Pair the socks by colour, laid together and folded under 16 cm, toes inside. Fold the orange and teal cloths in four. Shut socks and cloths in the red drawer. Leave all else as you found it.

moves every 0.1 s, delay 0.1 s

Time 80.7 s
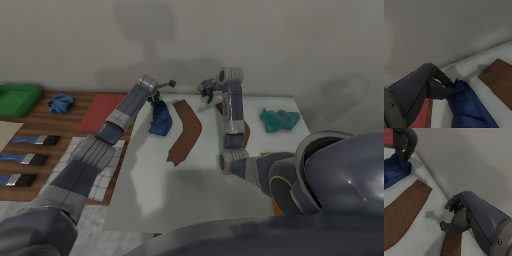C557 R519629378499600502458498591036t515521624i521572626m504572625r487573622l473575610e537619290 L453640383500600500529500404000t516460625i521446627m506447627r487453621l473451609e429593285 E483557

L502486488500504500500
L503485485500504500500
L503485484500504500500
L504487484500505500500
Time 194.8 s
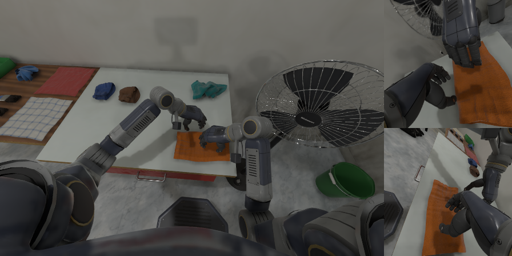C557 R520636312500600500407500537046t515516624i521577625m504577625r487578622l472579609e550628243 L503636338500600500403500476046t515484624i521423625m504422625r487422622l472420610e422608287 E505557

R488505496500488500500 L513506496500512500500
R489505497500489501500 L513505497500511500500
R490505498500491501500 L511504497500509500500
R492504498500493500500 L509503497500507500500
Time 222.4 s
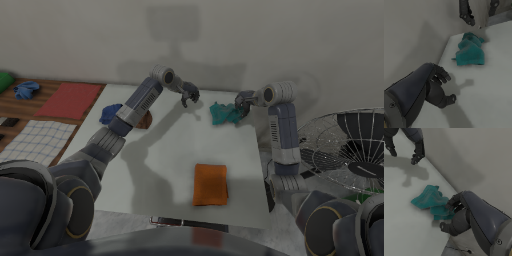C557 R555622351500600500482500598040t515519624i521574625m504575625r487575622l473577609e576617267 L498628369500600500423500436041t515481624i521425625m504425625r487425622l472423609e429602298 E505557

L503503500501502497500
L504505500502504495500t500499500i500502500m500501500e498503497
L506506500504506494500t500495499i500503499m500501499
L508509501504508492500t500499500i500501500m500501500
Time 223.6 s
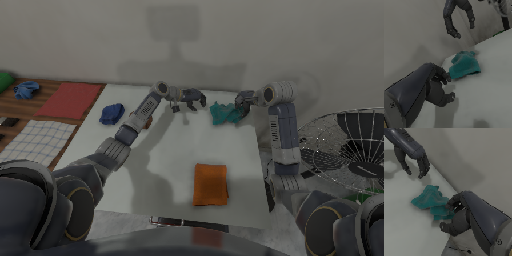C557 R555622351500600500482500598040t515519624i521574625m504575625r487575622l473577609e576617267 L510639372536593510413537467030t515476624i521431625m504430626r487430621l472428609e434609292 E505557

L508508501504507493500
L505505501503505495500
L503503500502503497500
hold
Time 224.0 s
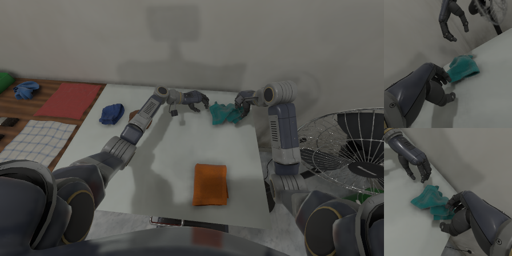C557 R555622351500600500482500598040t515519624i521574625m504575625r487575622l473577609e576617267 L514643373547587511415549479030t515476625i521431626m504430625r487430621l472428609e438609293 E505557

hold
L500499499
hold
L500499499t500504500i500496500m500496501r500496500l500496500
L501496499500500501500t500507500i500493500m500493501r500493500l500493500
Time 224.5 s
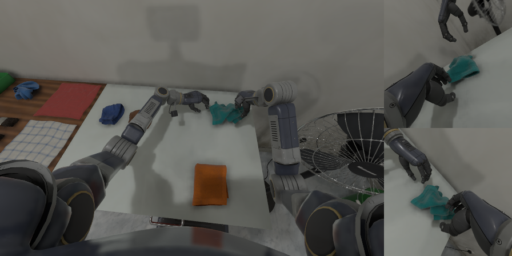C557 R555622351500600500482500598040t515519624i521574625m504575625r487575622l473577609e576617267 L514643373548587511416550480030t515476625i521430626m504430625r487430621l472428609e439609294 E505557

L503491500500500502500m500494500
L506486501499500505500
L509484500498500507500
L510485500498500507500
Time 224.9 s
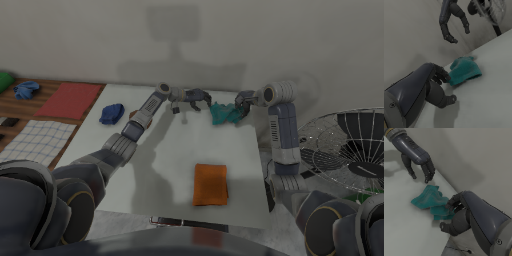C557 R555622351500600500482500598040t515519624i521574625m504575625r487575622l473577609e576617267 L516639374544589510413545479044t515482625i521424626m504424625r487423622l472421609e439607295 E505557

L509489501499500507500
L510494501499501508500
L511497500498501509500
L510500499498501510500
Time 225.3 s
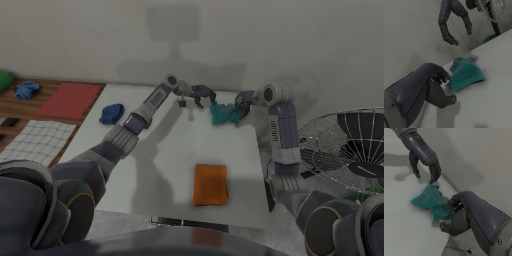C557 R555622351500600500482500598040t515519624i521574625m504575625r487575622l473577609e576617267 L520636374533594508408534479044t515482625i521424626m504424625r487423622l472421609e440602300 E505557

L510501500498501510500e509482514
L508502500498500508500
L506502499499500506500
L503506498
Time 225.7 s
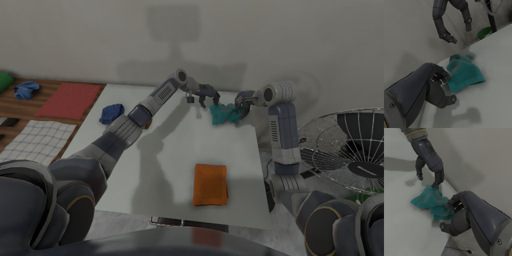C557 R555622351500600500482500598040t515519624i521574625m504575625r487575622l473577609e576617267 L523637374520598504404520479044t515482625i521424626m504424625r487423622l472421609e444596306 E505557

L501509499
L499512499
L499513499
L499512499
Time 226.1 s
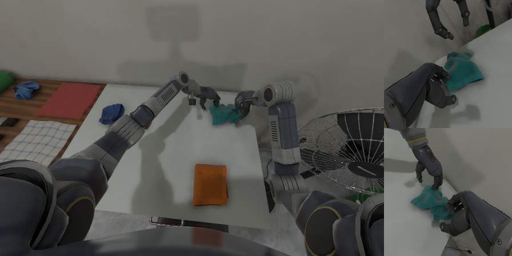C557 R555622351500600500482500598040t515519624i521574625m504575625r487575622l473577609e576617267 L524642374519598504404519479044t515482625i521424626m504424625r487423622l472421609e446596306 E505557

L500508499
L500504498
hold
L499499499
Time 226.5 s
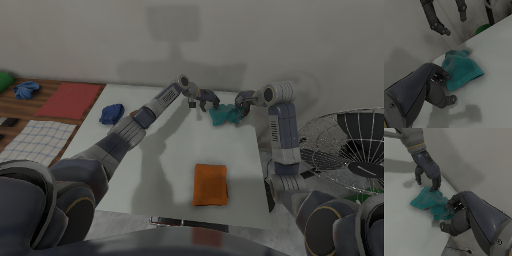C557 R555622351500600500482500598040t515519624i521574625m504575625r487575622l473577609e576617267 L524645374519598504404519479044t515482625i521424626m504424625r487423622l472421609e447597305 E505557

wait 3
L499501499
L499502499
L500504498
L500506498
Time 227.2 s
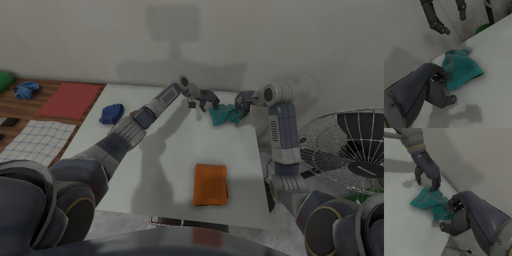C557 R555622351500600500482500598040t515519624i521574625m504575625r487575622l473577609e576617267 L524646374519598504404519479044t515482625i521424626m504424625r487423622l472421609e447597305 E505557

L499507499
L499506499
L500505499
L500504499
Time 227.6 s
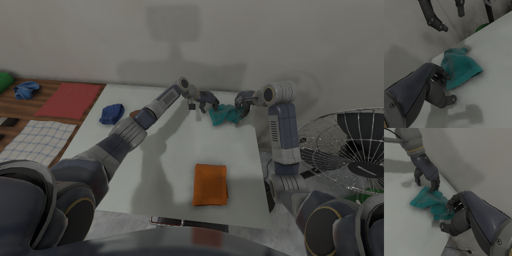C557 R555622351500600500482500598040t515519624i521574625m504575625r487575622l473577609e576617267 L524648374519598504404519479044t515482625i521423626m504423625r487423622l472421609e448598305 E505557

L499505498
hold
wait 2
L500503498i500501500
L500501498t500498500i500503500m500503501r500502500l500502500
